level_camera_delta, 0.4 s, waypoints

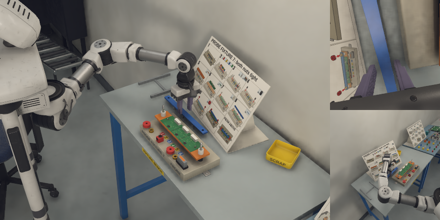R 81 1053 1381, 0 100 0, -85 0 -52, 36. Base. Camera 1097, 0 61 79, 100 0 0

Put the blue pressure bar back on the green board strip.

R502517497500500500500
